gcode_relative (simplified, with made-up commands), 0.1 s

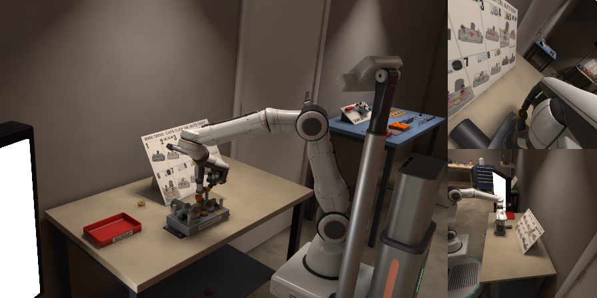R 560 67 89, 0 -3 -100, 5 -100 3, 10, tips 24 45 154, 25 89 157, 9 63 89, -14 61 79, -31 59 72. Base. Camera -326 1218 794, 55 -77 -34, -80 -60 6

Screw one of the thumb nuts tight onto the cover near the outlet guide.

G91 G1 X0.0 Y0.0 Z0.0 A0.0 B0.0 C0.0 S11.4
M100 (thumb) 0.2 -0.9 0.1
M100 (index) 0.0 1.1 -0.3
